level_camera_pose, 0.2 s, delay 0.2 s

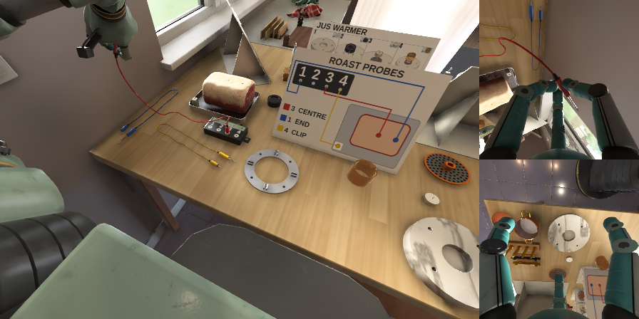R 521 293 21, 0 100 0, -64 0 77, 142, tips 0 -82 147, 71 41 147, -71 41 147. L -310 231 553, -43 71 56, -90 -32 -28, 8, tips 0 15 147, 8 -7 145, -8 -7 144. Base. Head 25 51. Camera 1416, 0 78 63, 100 0 0
R630573255500600500436500577142t500500500i500500500m500500500 L423558388457571556410468472008t500500500i500500500m500500500 B500500500 E500500

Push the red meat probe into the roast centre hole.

L425551391450555566435425513000t500495498i499503499m501503499
